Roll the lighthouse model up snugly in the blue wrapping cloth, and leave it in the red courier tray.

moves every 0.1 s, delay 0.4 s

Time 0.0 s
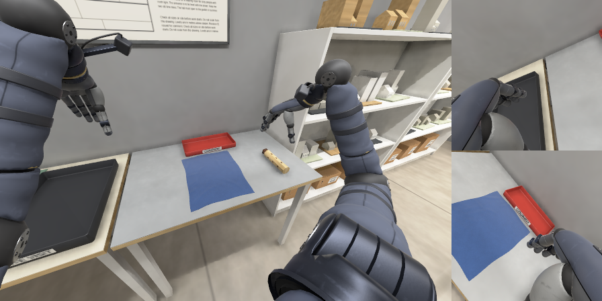C534 R545565372500600500435500576096t515488623i521606624m504606625r487607622l472604602e597581326 L419543345500600500565500424096t515512623i521394624m504394625r487393622l472396602e421553273 E459534

hold
B501500496
B505500486
R500500500 L500500500 B510500472
R501501501 L501501502 B515499458
B519499447
B522499438
R501500500 L501500501 B525498431
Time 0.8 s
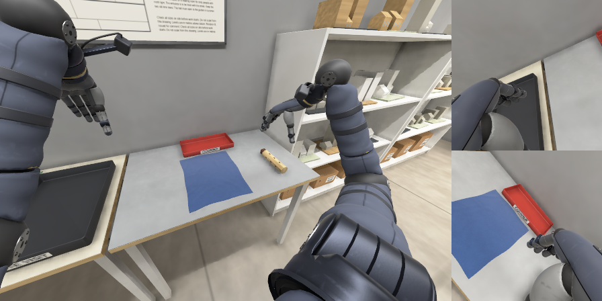C534 R545565372500600500435500576096t515488623i521606624m504606625r487607622l472604602e596581327 L419543345500600500565500424096t515512623i521394624m504394625r487393622l472396602e421553272 E459534

R501499499 B527498425
B528498424
B527498426
B525498428
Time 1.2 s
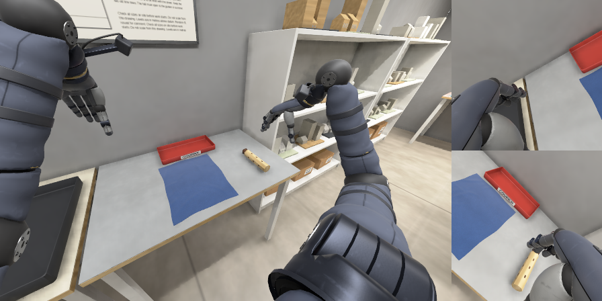C534 R545565372500600500435500576096t515488623i521606624m504606625r487607622l472604602e595581327 L419543345500600500565500424096t515512623i521394624m504394625r487393622l472396602e421553270 E459534

B523498435
B520499444
B517499456
B512499467
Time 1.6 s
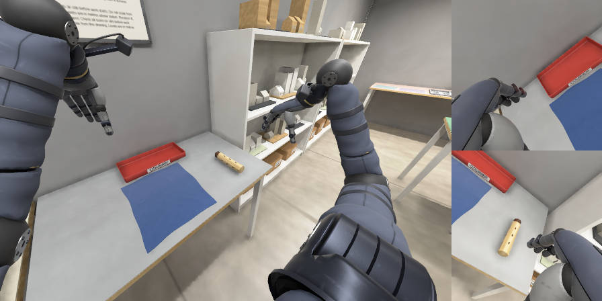C535 R546565372500600500435500576096t515488623i521606624m504606625r487607622l472604602e595581327 L419543345500600500565500424096t515512623i521394624m504394625r487393622l472396602e421553269 E459534

R498499499 L498499498 B507500480
B505500495
R499499499 L499499497 B512500508
B526500520
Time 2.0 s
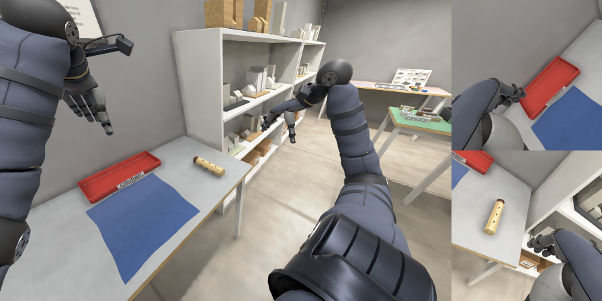C535 R546565372500600500435500576096t515488623i521606624m504606625r487607622l472604602e596582326 L419543345500600500565500424096t515512623i521394624m504394625r487393622l472396602e421553271 E459534

B541501531
R493502505 L493504505 B552502539
L494503503 B557502542
B556502540
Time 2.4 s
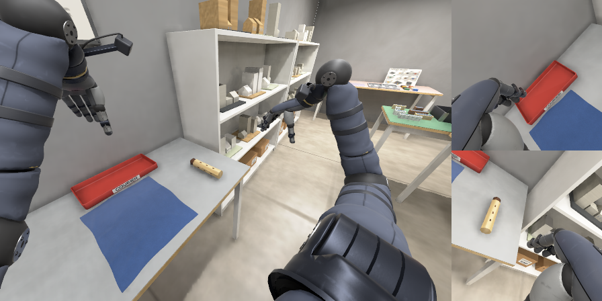C534 R545565372499600501435499576096t515488623i521606624m504606625r487607622l472604602e597581326 L419542345499600500565501424096t515512623i521394624m504394625r487393622l472396602e421553274 E459534

B550502536
R502499497 B539501529
B525500517
R504499497 L504498498
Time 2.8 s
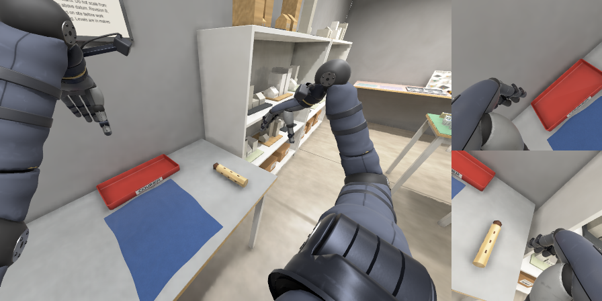C535 R545565372500600500435500576096t515488623i521606624m504606625r487607622l472604602e601581321 L419544345500600500565500424096t515512623i521394624m504394625r487393622l472396602e424553271 E459534

hold
hold
hold
hold
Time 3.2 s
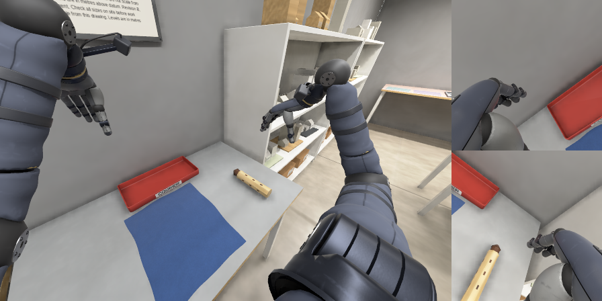C535 R545566372501600499435501576096t515488623i521606624m504606625r487607622l472604602e598581325 L419544345501600500565499424096t515512623i521394624m504394625r487393622l472396602e422553272 E459534

hold
hold
hold
hold
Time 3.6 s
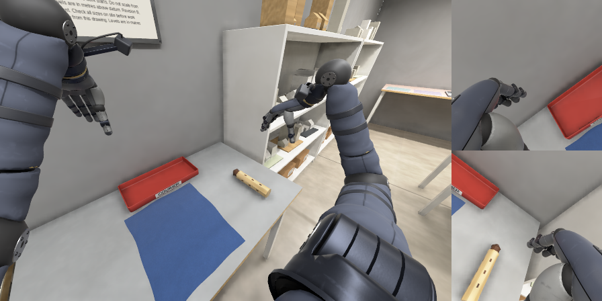C534 R545565372500600500435500576096t515488623i521606624m504606625r487607622l472604602e597581326 L419543345500600500565500424096t515512623i521394624m504394625r487393622l472396602e421553273 E459534

R499495500e500495500 L499495500e500495500
R499488500e500487500 L499488500e500487500
R500480500e500480500 L500480500e500480500
R501474499e500475501 L501474499e501475500
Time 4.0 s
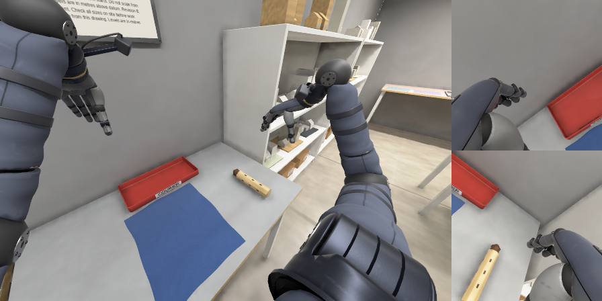C534 R545565372500600500435500576096t515488623i521606624m504606625r487607622l472604602e597581326 L419543345500600500565500424096t515512623i521394624m504394625r487393622l472396602e421553273 E459534

R500473499e500473501 L500473499e501474500
R500475500e500476500 L500475500e501476500
R499477500e500477500 L500477500e500477500
R500478500e500478500 L500478500e500478500
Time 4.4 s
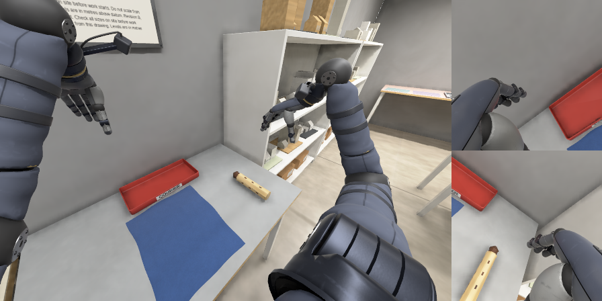C534 R545564372500600500435500576096t515488623i521606624m504606625r487607622l472604602e597580326 L419542345500600500565500424096t515512623i521394624m504394625r487393622l472396602e421552273 E459534

R500479499e500479500 L500479499e500479500
R500479499e500480500 L500479499e500480500
R500479500e500480500 L500479500e500480500
R500483500e499483499 L500483500e499483500
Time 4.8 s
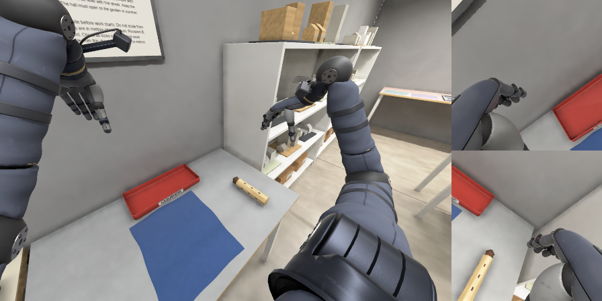C534 R545564372500600500435500576096t515488623i521606624m504606625r487607622l472604602e597580326 L419542345500600500565500424096t515512623i521394624m504394625r487393622l472396602e421551273 E459534

R500490500e499490498 L500490500e498489500
hold
hold
hold
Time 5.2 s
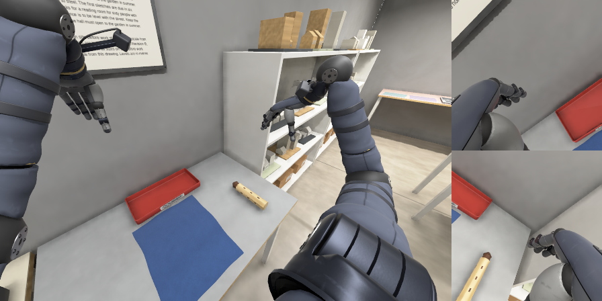C534 R545564372500600500435500576096t515488623i521606624m504606625r487607622l472604602e597580326 L419542345500600500565500424096t515512623i521394624m504394625r487393622l472396602e421552273 E459534

hold
hold
E504507
E517528
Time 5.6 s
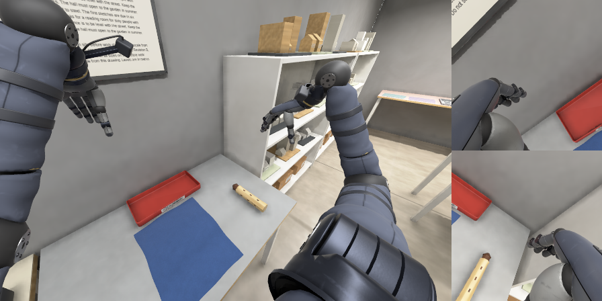C534 R545566372500600500435500576096t515488623i521606624m504606625r487607622l472604602e597582326 L419544345500600500565500424096t515512623i521394624m504394625r487393622l472396602e421553273 E459534

E534556
E545574
E543571
E529548
hold
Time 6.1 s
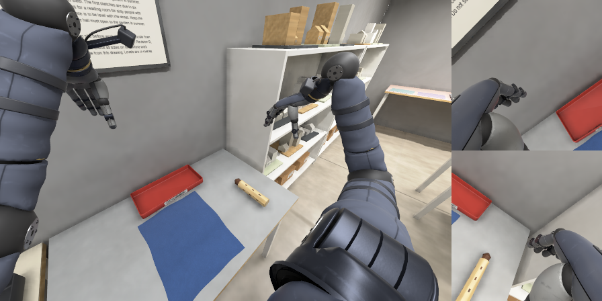C538 R550565371500600500437500578096t515488623i521606624m504606625r487607622l472604602e600581322 L423542348500600500563500422096t515512623i521394624m504394625r487393622l472396602e422552276 E461537

hold
hold
hold
hold
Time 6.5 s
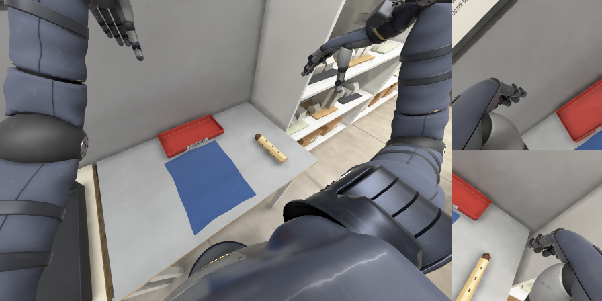C553 R572560363500600500451500587096t515488623i521606624m504606625r487607622l472604602e614576307 L443537361500600500549500413096t515512623i521394624m504394625r487393622l472396602e431547290 E471553

hold
R498509502500494500500t500505501i500496501m500495500r500495500l500497502e501505496 L499510493501502500500t500495501i500504501m500505500r500505500l500503502e478505494
R496521504500487500500e501510493 L498523485501505500500t500489501i500512501m500512500r500512500l500509505e463517490
R494533506500481500500t500505501i500494501m500495500r500495500l500497502e499519491 L495538476501508500500t500488501i500513501m500512500r500512500e453529486
R493540508500476500500t500505500i500494500m500495500r500495500l500496502 L495547471501510500500t500487500i500511500m500512500r500512500l501509504e448533479
R493546509500472500500t500502500i500498500m500499500 L496553467500512500500t500488500i500511500m500512500r500512500l501510503e445530472
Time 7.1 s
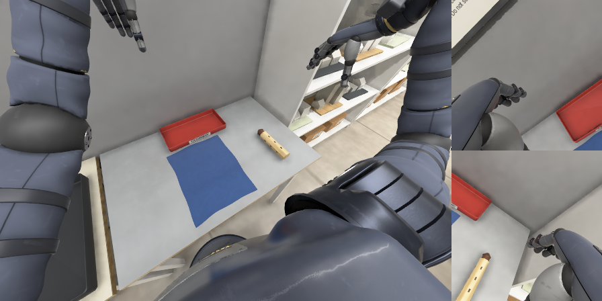C554 R574559362500600500452500588096t515488623i521606624m504606625r487607622l472604602e615575306 L445537362500600500548500412096t515512623i521394624m504394625r487393622l472396602e432547291 E471554

R494548509500471500500t500510502i500497501m500498501r500497500 L497554466500512499500t500488500i500511500m500512500r500512500l500510502e446525466
R494548509500472500500t500501500i500499500m500498500 L497555465501512499500t500496500i500501500m500501500r500505500l500506501e448518461
R493547509501472500500t500508501i500495501m500497500 L496555464501512499500t501485499i500506500m500503500r500504500l500505500e456521460
R493547509501471500500t500514501i500492501m500496500 L496556464500512499500t500501500i500501500m500501500r500503500e468531462
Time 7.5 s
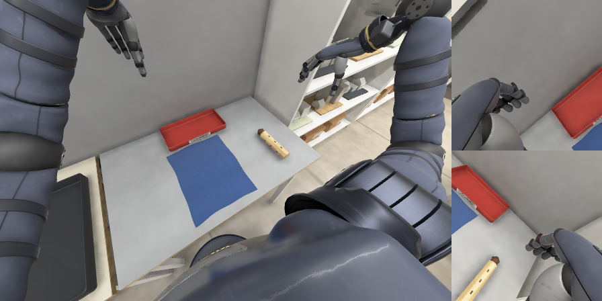C554 R572572365500600500431500572089t515495624i521598626m504600625r488600622l472600605e614582303 L444551354499600503539503408076t515498624i521409626m504407625r488407622l472405607e413557285 E471554

R493547509500471500500t500497499i500501499m500499500 L496555465500512499500t500489499i500508499m500506499e474538460
R494547510500471501500i500504499 L497554466501512500500t499503500i500501500m500503500e477537457
R494548510501472501500e489503516 L497554466501512500500t500492499i500504500m500502500e483539454
R493547509501472500500e483507519 L497554466501512500500t500505500i500499500e486537451
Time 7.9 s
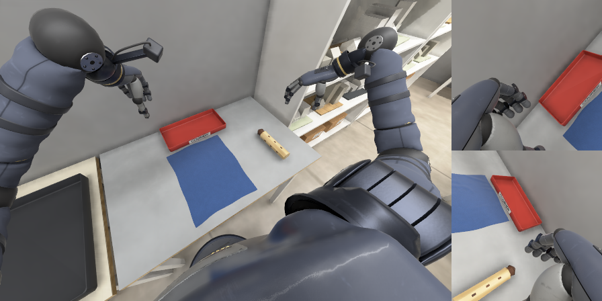C554 R569592369500600500407500537081t515500625i521595626m504597625r488597622l472598606e612588301 L442574339499600505522505403056t515487624i521416626m504415625r488417622l472416609e392566270 E471554

R493547509501471500500 L496554466501512500500i500499500
R493547509501471500500 L496554467501512500500
R493547509500473500500e476505523 L496554467501512500500
R495544506500480500500e480505517 L496552467501511500500
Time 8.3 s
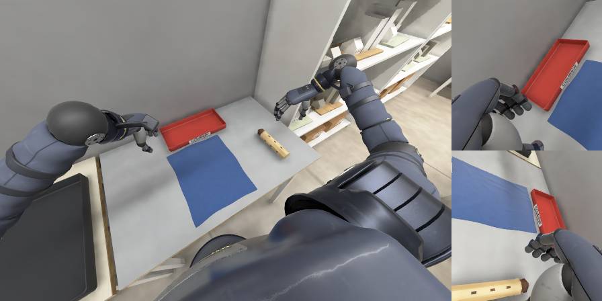C554 R566613373500600499400500496082t515499624i521596626m504596626r488597622l472598606e609587306 L441597325500600506505506400046t515482624i521422626m504420625r488420622l473418609e382582252 E471554

R498541504501488500500e484508509 L497548469501510500500
R499535501 L498538475501509499500
R500527500 L498527482501506499500
R500516500500500499500 L499514491501503500500
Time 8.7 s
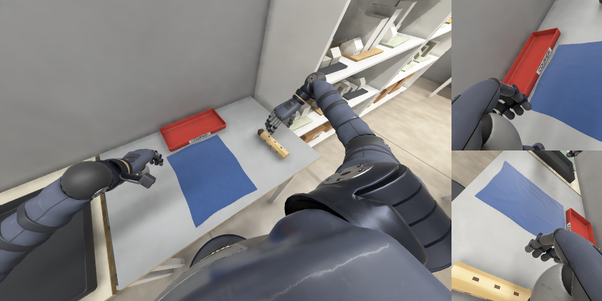C554 R563633377500600499410499455084t515497624i521596626m504596626r488597622l472598606e599591316 L440620311501600508487508401050t515485624i521421625m504420625r488420622l473418609e378593229 E471554

R500506500
L500500501
hold
hold
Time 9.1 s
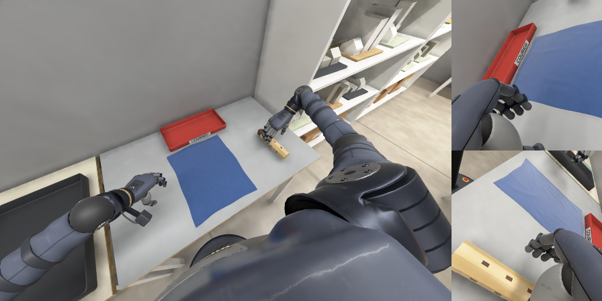C554 R562649378500600500416500446084t515497624i521596626m504596626r488597622l472598606e593595319 L438638300503599510474510404050t515486624i521421625m504420625r488420622l473418609e376595212 E471554

hold
R501512501t500510500i500492500m500492500r500492500l501496502
R501523502t500513500i500489500m500488500r500488500l501493503
R501526501t500513500i500489500m500488500r500488500l501492503 L500500500
